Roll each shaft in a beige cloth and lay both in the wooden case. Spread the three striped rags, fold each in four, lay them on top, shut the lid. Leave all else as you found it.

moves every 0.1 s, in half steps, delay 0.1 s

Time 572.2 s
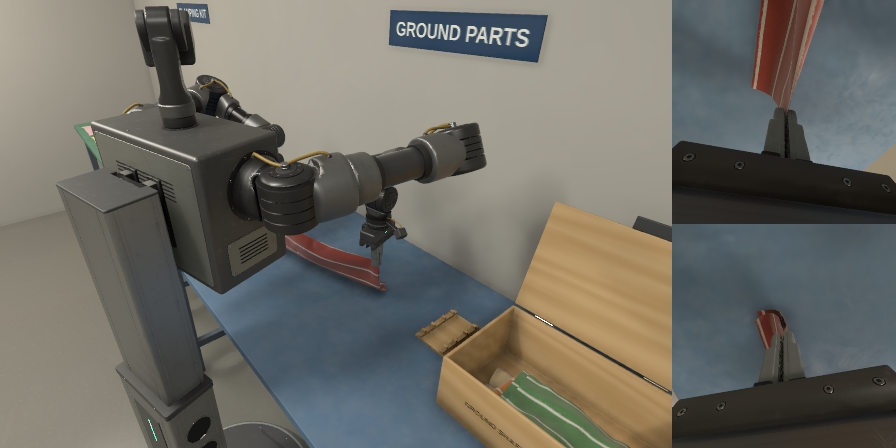C529 R528670493500600500438500421002e564570454 L447670556501600501438501421002e401568580

R473534467507500493500 L473534467507500493500
R473536467509500494500e495530505 L475536467508500491500
R473536467509500494500 L473536467509500494500
R473536467509500494500 L473536467509500494500
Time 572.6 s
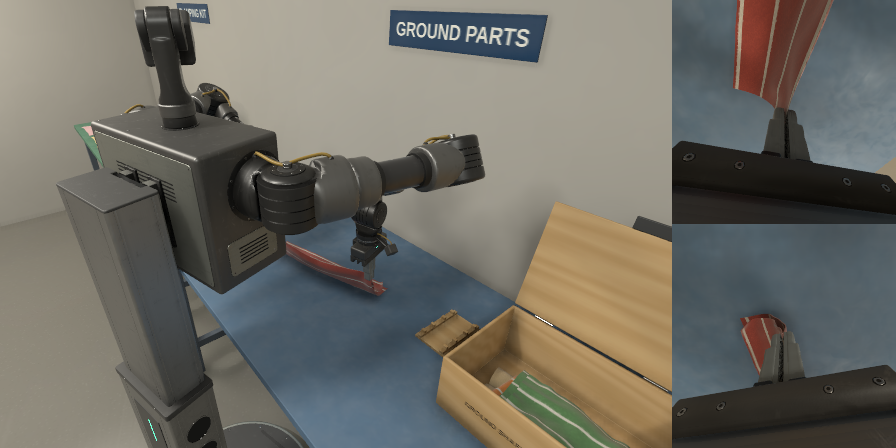C529 R522677486504600506438507422002e564576454 L442677549505600506438508422002e401575581

R475538467509500494500 L473536467509500494500
R475538467509500494500 L475536467509500494500
R473536467507500493500 L473536467509500494500
R475534469507500493500 L475536467507500493500e502564490
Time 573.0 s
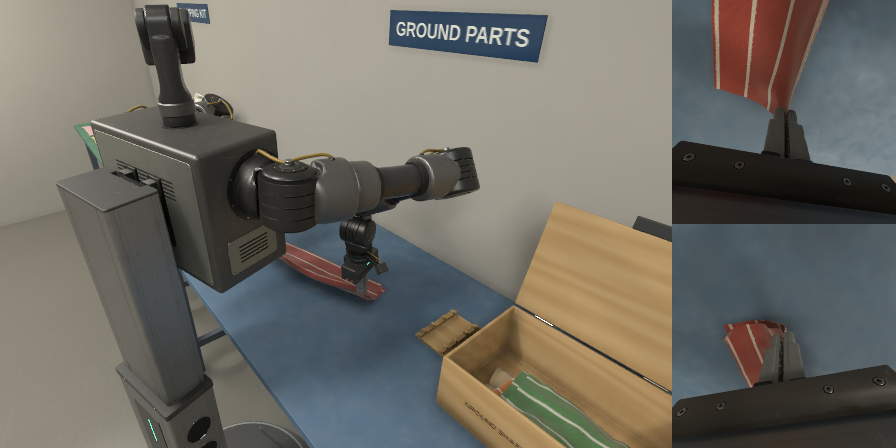C529 R517684479508599512439515422002e562585455 L436684543509599512439515422002e403583580

R477530471507500493500 L475532471507500493500e500562490
R479528472507500495500 L478528474507500495500
R480524476505500495500 L482524476507500495500
R482524474505500497500 L482524474505500497500
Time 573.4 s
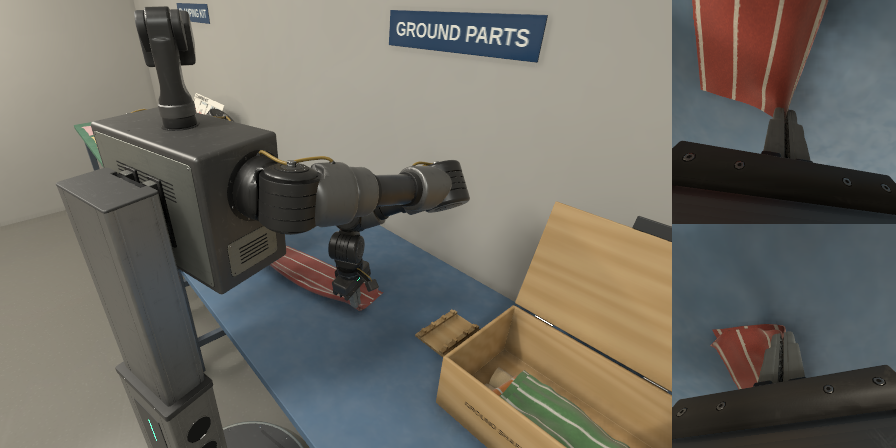C529 R513690474512598517439521423002e559593458 L432690537514598517440522423002e404594578

R482520476505500497500 L484520477505500497500
R484518477505500497500 L482518478505500497500
R483516481503500496500 L483516481
R485512483 L485512481
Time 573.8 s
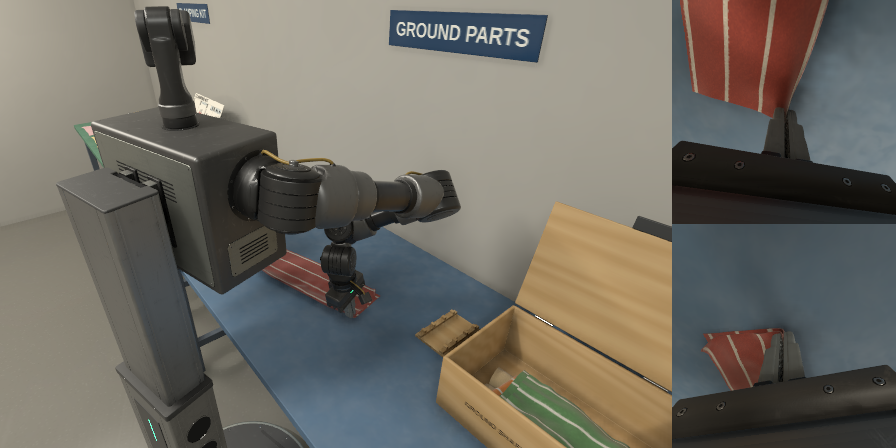C529 R509695469515597520440525424002e555600461 L428695532516597520440526424002e408601575

R485508483 L487508483
R489506484 L487506483
R492504488 L492504490
R497502495 L497502495
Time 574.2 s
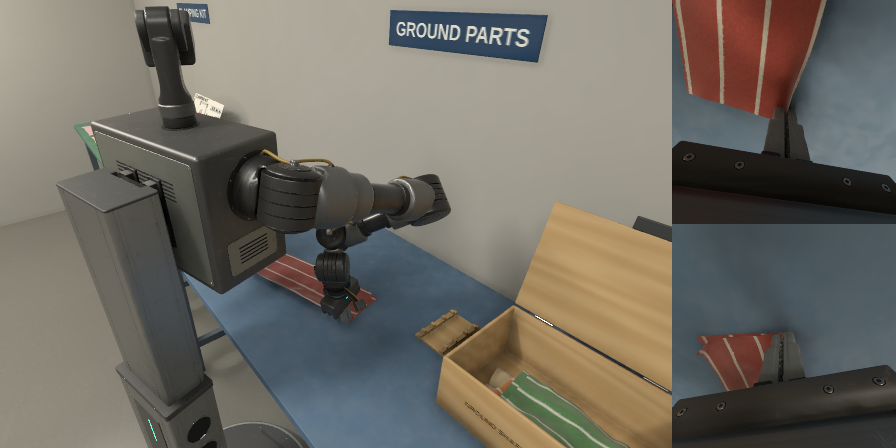C529 R506697466516597520440526424002e551604464 L425697529516596521440526424002e411605572

hold
hold
R497502495497500504510 L496500497498500502510
R495502493493500505520 L495500493493500505520
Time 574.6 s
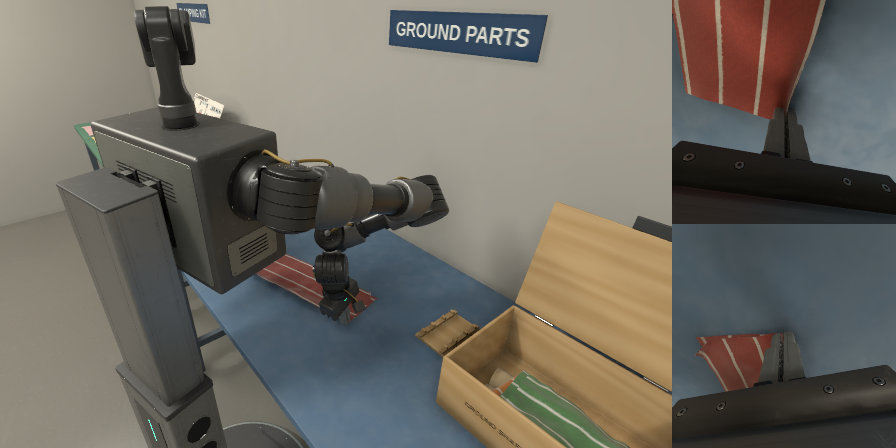C529 R506697465516597520440525424002e550604465 L425697528516596521440526424002e412605572

R494500489488500508500e517488483 L492502490488500508500
R489504484486500512511 L492500490486500512518
R489502484483500513500 L488500488485500514500
R487500483483500513511e526500466 L487500483483500513510
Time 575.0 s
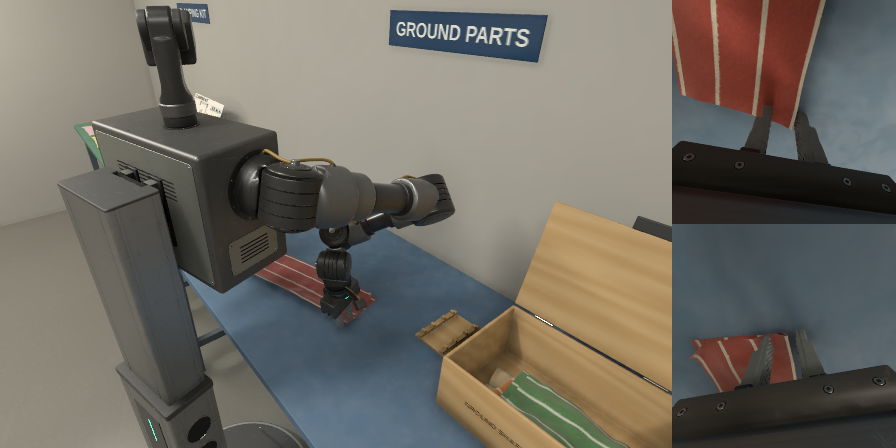C529 R505697464511598514439518423031e554602461 L424697528511598515439518423032e407603574

R490496486486500512500 L490496486486500510500
R494492491488500510500 L494490491488500508500
R496480497 L497478495493500505500
R498468502497500504505 L500466502495500503504
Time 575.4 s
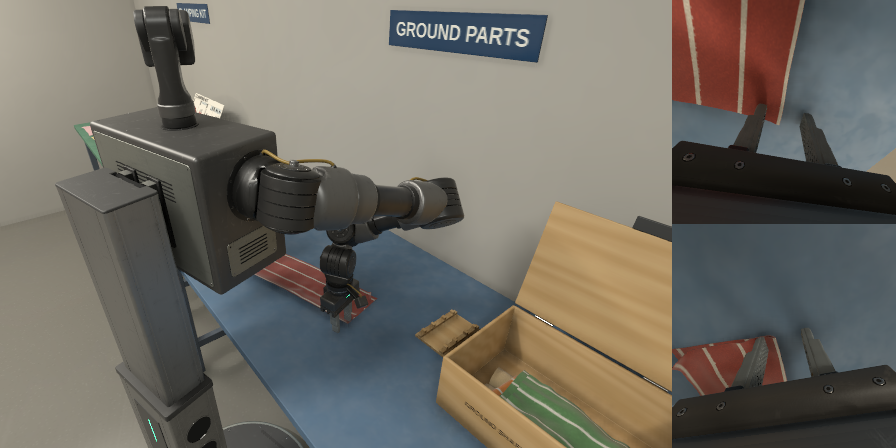C529 R503696461503600504438505422042e558602456 L422696525504600505438506421042e403602576

R499458508500498500500 L500454512
R495454515498494500500 L500446524
R493454529498482500500 L498444546
R489460539498470502500 L498444569498500502500e432422527
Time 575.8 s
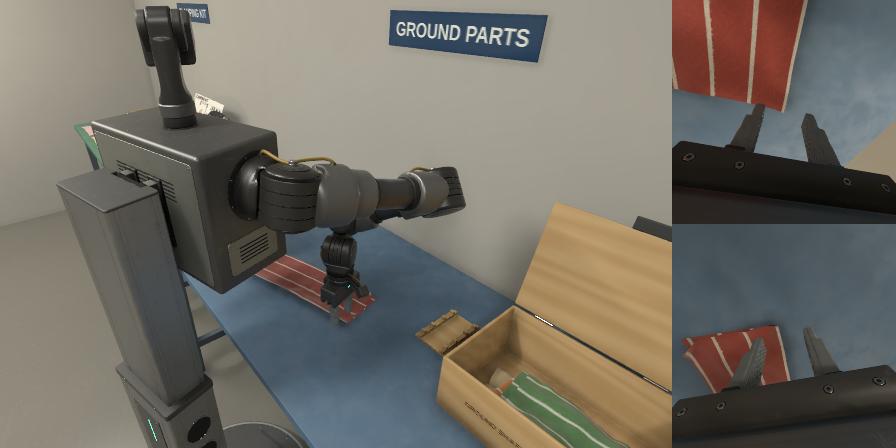C529 R503689462502600503440503420047e558595460 L422688527502600503438504421046e402593578

R488466545498462502500 L497442587497500504500
R487466549498462500504 L498438593495500503500
R487466549498462500500 L489440596
R485466548498462502505 L477444595
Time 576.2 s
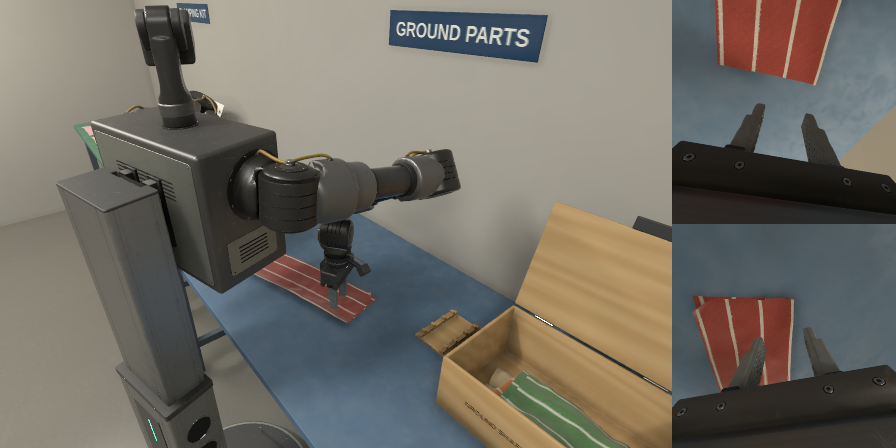C529 R501682471501600501459502409047e555587466 L422676542501600501438502421046e387578583

R485468550498462502500 L463452595
R485470550498462500500 L455458592
R483476548500462500500e476468530 L453466581e413466487
R480484543500462500500 L459470570e431472486
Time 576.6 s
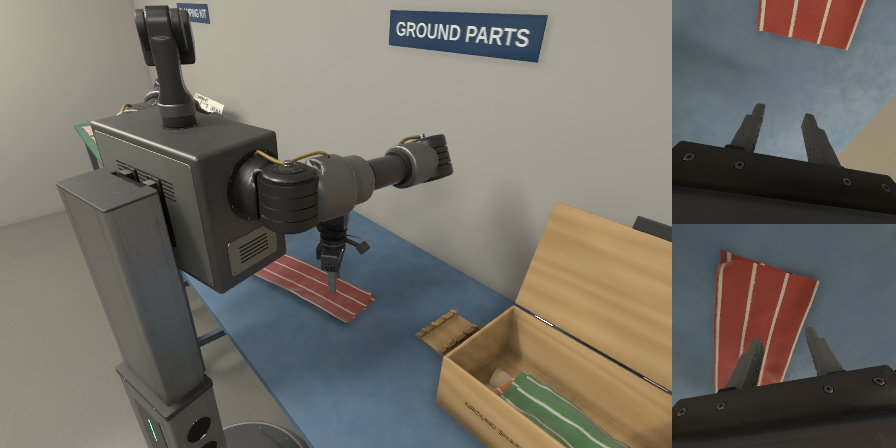C529 R498675481500600500484500401052e551580471 L415666561501600500438501421046e366569582

R479494539500464500500 L468476553e451486487
R475500536500464500500 L479482537e469496490
R473504536500462502500 L488492520e485496495
R473506536500462500503
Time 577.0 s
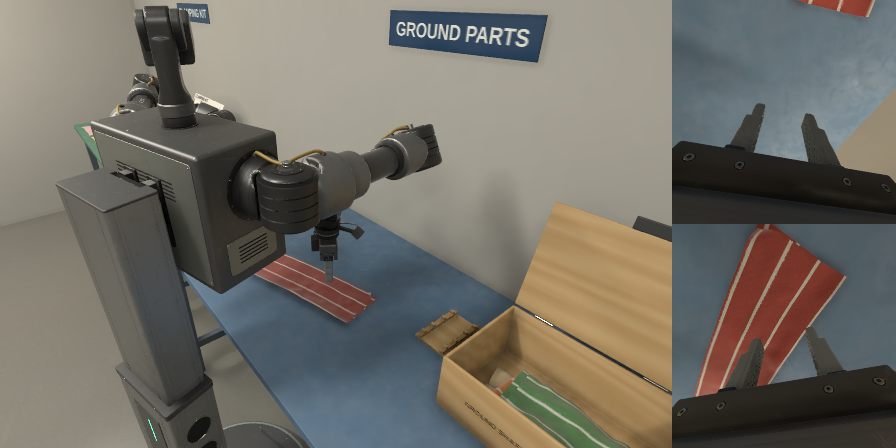C529 R493673489500600500510499401052e546577477 L408661572501600500438501421046e354565580

R474508534500462500500
R472508534500462500500
R472506534502462500500
R471506536502464500500
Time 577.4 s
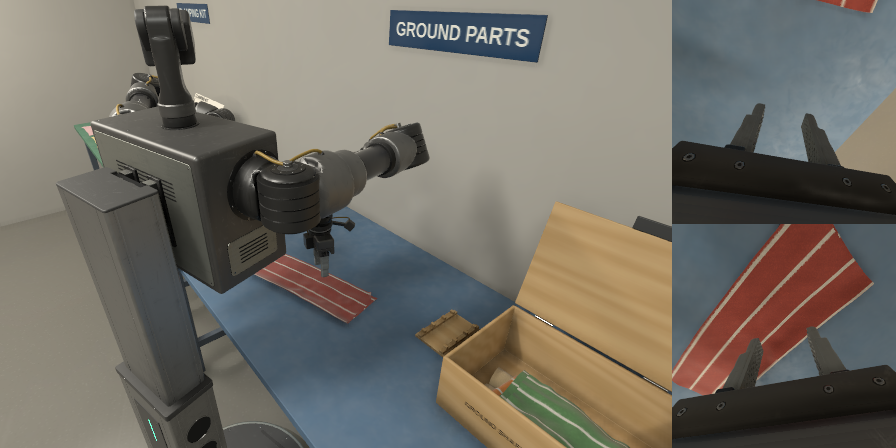C529 R488675496500600499536499407055e540578482 L408661574501600501438501421046e354565579

R472506534500464500500
R471506536500462500500
R472506534500462500500
R472506534500462500500
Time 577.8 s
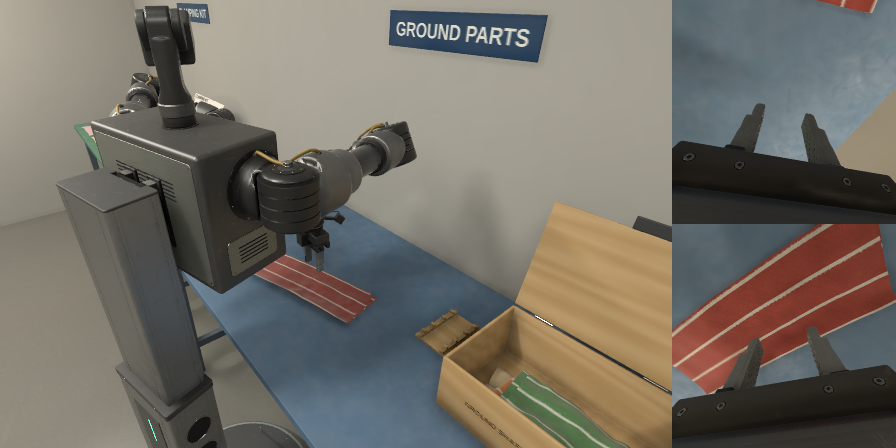C529 R482676503500600499559499419055e533578487 L408661574501600501438501421046e354565580

R474506532500466500500
R479504529502470500500
R487502516502482500500
R495502505
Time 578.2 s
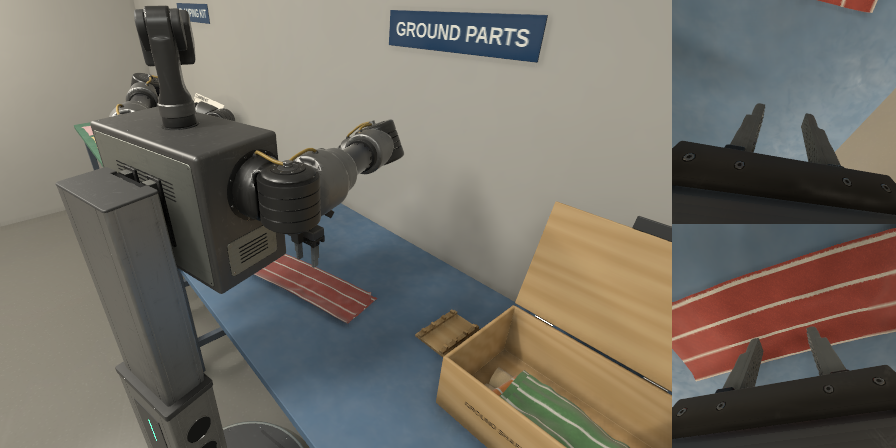C529 R477677509500600499576499435055e526578491 L408661574501600501438501421046e354565579

hold
hold
hold
hold
